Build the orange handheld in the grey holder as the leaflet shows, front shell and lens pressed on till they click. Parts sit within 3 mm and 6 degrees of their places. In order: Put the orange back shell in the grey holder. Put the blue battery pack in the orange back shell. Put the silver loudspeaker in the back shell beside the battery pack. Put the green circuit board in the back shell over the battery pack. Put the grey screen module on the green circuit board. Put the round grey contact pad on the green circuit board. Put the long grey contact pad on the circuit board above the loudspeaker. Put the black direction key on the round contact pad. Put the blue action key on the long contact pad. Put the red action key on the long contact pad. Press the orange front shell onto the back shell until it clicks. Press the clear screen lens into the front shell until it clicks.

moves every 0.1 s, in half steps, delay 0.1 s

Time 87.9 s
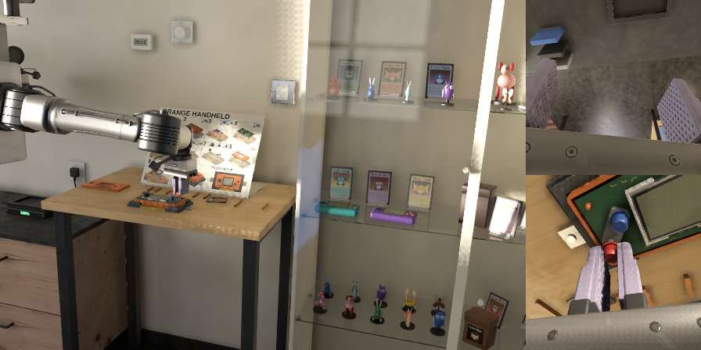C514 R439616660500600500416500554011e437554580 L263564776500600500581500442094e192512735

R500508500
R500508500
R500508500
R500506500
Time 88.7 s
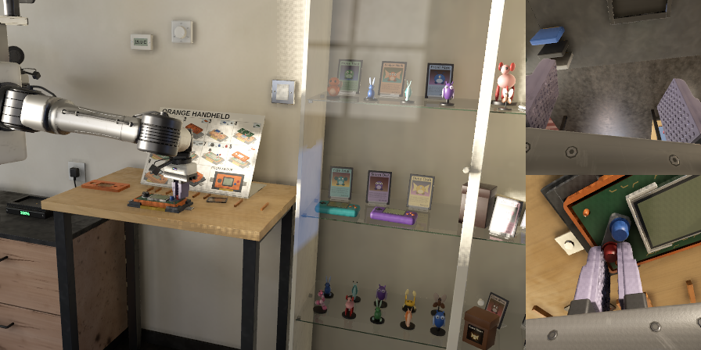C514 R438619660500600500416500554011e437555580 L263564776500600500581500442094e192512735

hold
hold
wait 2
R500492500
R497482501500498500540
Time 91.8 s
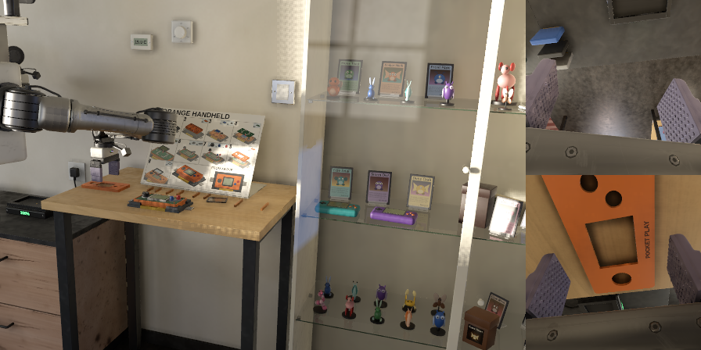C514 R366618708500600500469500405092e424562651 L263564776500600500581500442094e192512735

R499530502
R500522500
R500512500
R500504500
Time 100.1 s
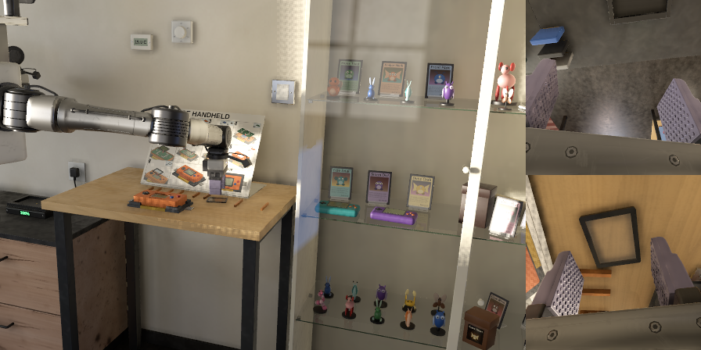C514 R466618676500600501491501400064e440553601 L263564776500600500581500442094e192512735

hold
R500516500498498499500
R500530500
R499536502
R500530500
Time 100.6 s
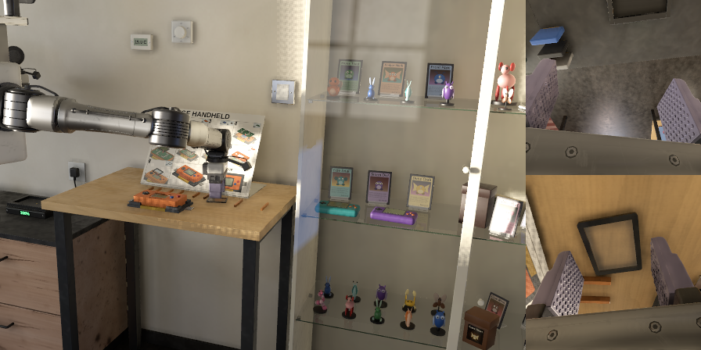C514 R466621676500600500492500400064e440554601 L263564776500600500581500442094e192512735

R500522500
R500512500
R500506500
hold
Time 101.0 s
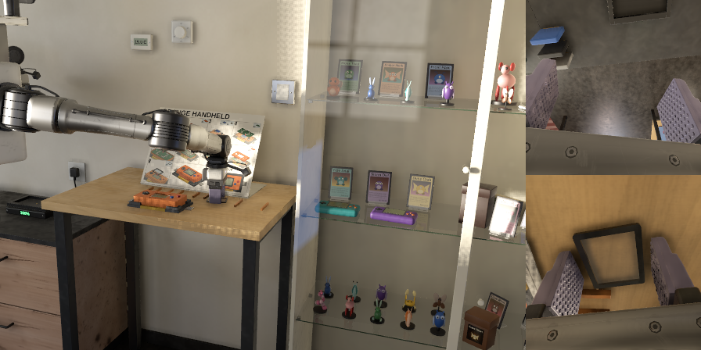C514 R466625676501600500492500400064e440556602 L263564776500600500581500442094e192512735

R500500500500500500479
hold
hold
hold
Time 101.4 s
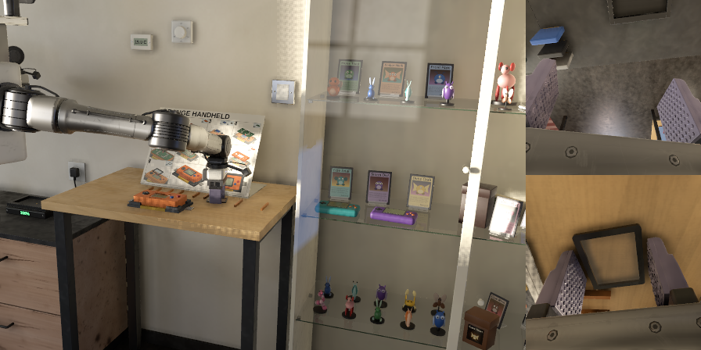C514 R466625676501600500492500400054e440556602 L263564776500600500581500442094e192512735

hold
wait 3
R500490500
R498476499
R497454498
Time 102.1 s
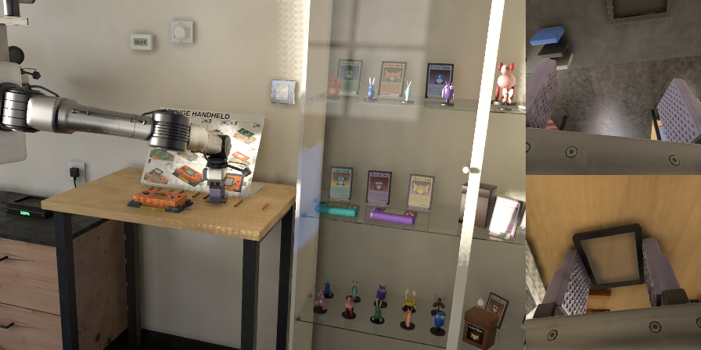C514 R466625676501600500492500400051e440556602 L263564776500600500581500442094e192512735

R484440495500502500500
R454446482500508500500
R419466471499512502500
R390486460499516502500
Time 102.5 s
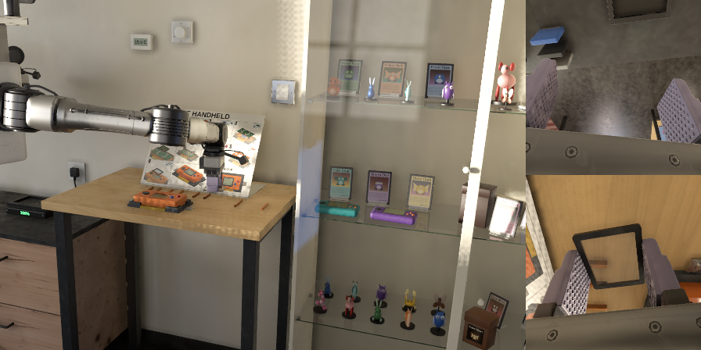C514 R462614675501600500490500401051e440552597 L263564776500600500581500442094e192512735

R375496454499518502500
R371502452501520503500e493492448
R376504455501520503500
R401508465500516500500
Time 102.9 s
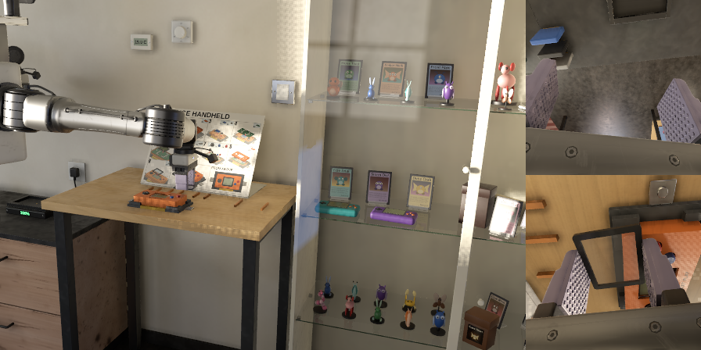C514 R441612667501600500479500402051e439551586 L263564776500600500581500442094e192512735

R429516473499510502500
R464516486
R486514496500502500500
hold
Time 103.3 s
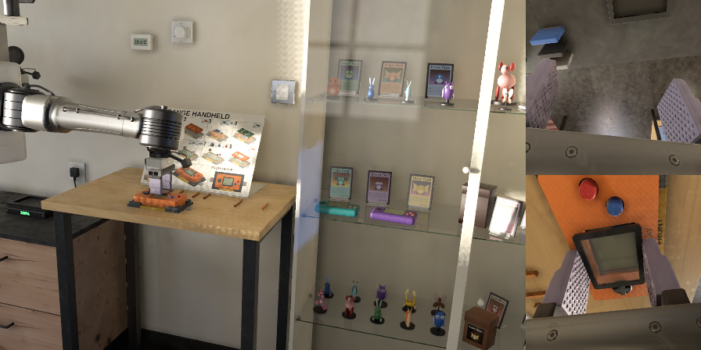C514 R422615660500600500470500405051e438551582 L263564776500600500581500442094e192512735

hold
hold
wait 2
R502504501
R503506499
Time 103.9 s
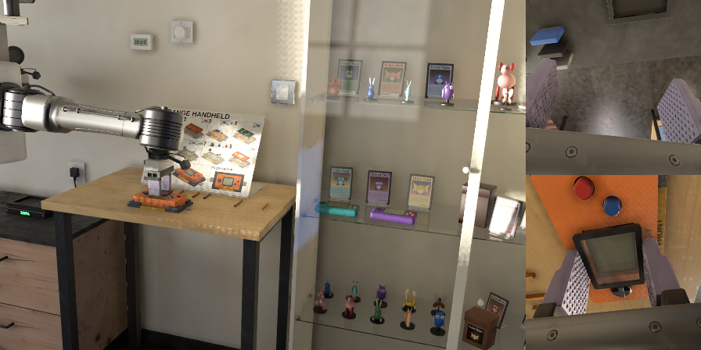C514 R422616660500600500469500405051e438552582 L263564776500600500581500442094e192512735

R503508499
R500506500
R500506500
R500506500
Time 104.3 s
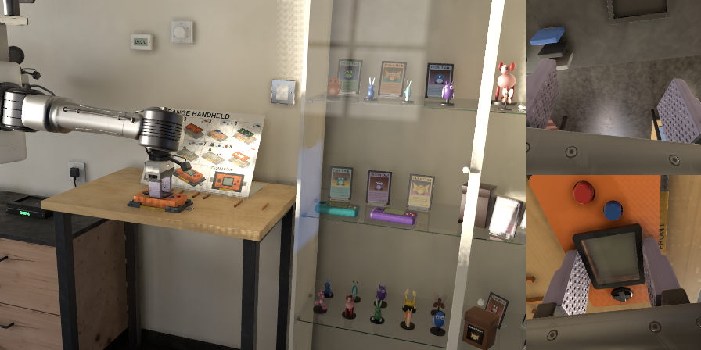C514 R423617660500600500469500405051e438552582 L263564776500600500581500442094e192512735

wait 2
R500508500
R500512500
R500518500
R500522500
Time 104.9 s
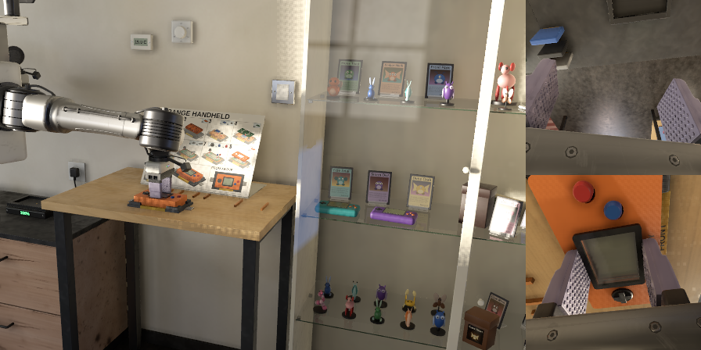C514 R423618660500600500469500405051e438552582 L263564776500600500581500442094e192512735

R498526499
R498530499
R500532500
hold
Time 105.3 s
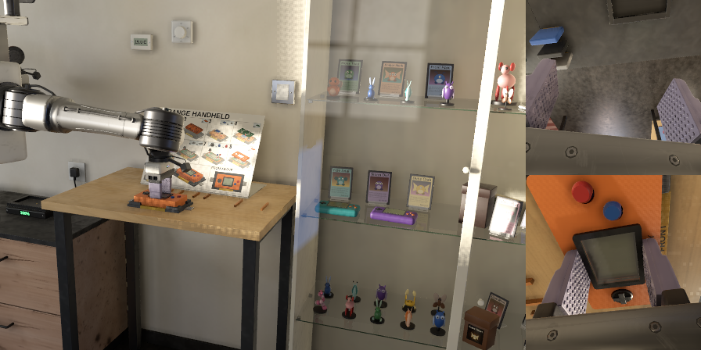C514 R423618660500600500469500405051e438552583 L263564775500600500581500442094e192512735

R500534500500500500500
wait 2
R500522500
R498512499
R500506500
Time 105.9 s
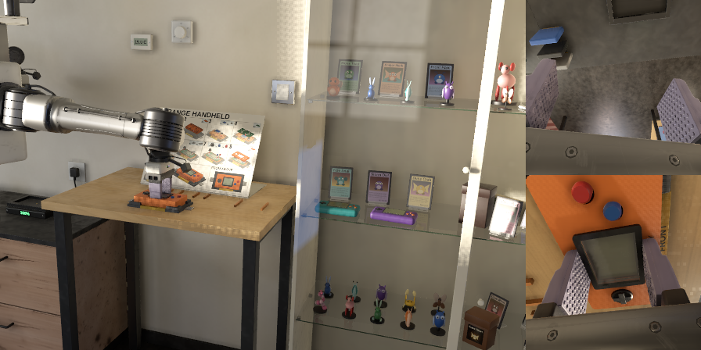C514 R423618660500600500469500405051e438553583 L263564775500600500581500442094e192512735

R500502500500500500510
R500502500500500500506
hold
hold
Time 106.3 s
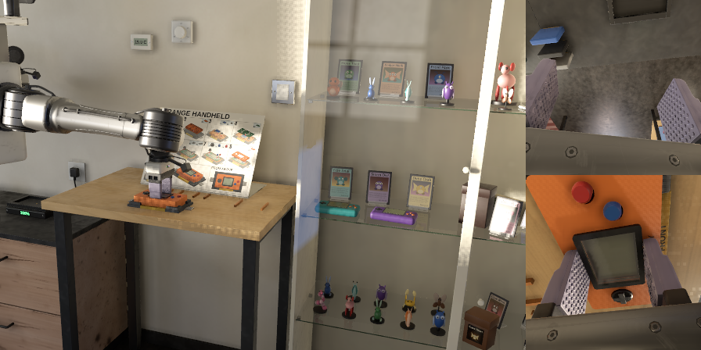C514 R423618660500600500469500405057e438553582 L263564776500600500581500442094e192512735

hold
hold
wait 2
R497492501500500500537
R492476502
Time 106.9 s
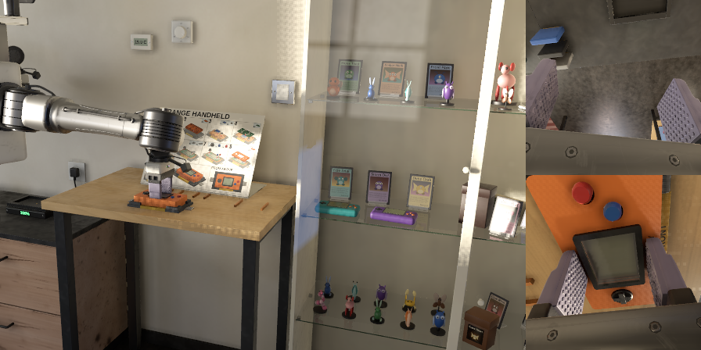C514 R423618660500600500469500405057e438553582 L263564776500600500581500442094e192512735

R470448514
R442424527
R412420543e512478563
R400430547e510474588
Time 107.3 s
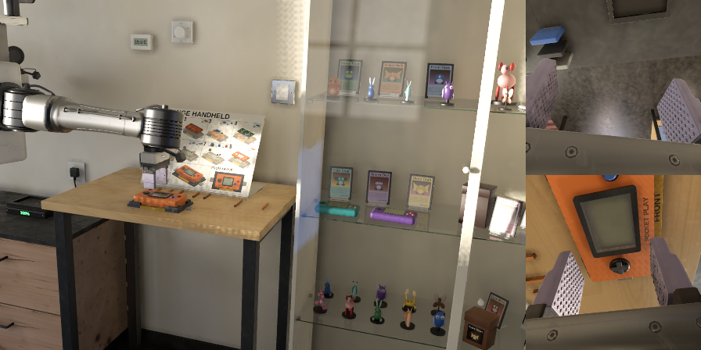C514 R416608663500600500469500405067e439550585 L263564775500600500581500442094e192512735

R418456538
R450482522
R478498507
hold
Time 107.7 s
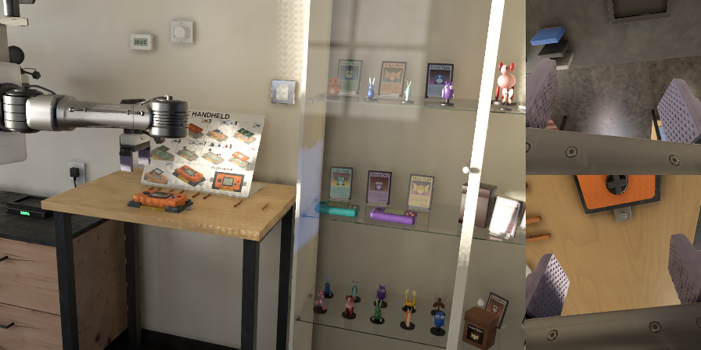C514 R400598671500600500469500405094e440547599 L263564776500600500581500442094e192512735

R500500500
hold
hold
hold
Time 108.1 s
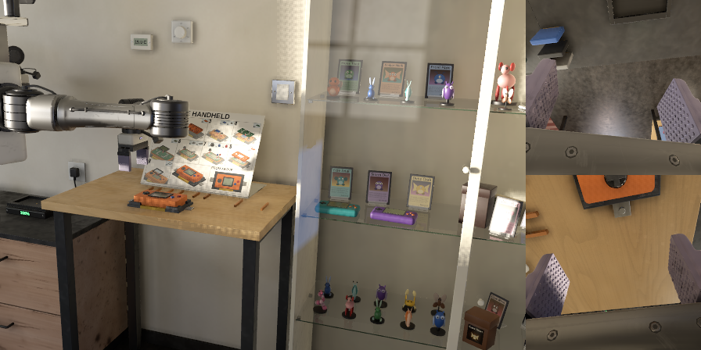C514 R399598671500600500469500405094e440547600 L263564776500600500581500442094e192512735

hold
hold
hold
hold
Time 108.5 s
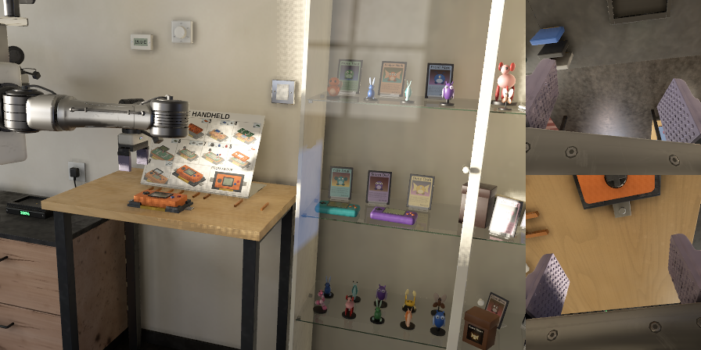C514 R400598671500600500469500405094e440547600 L263564776500600500581500442094e192512735

done
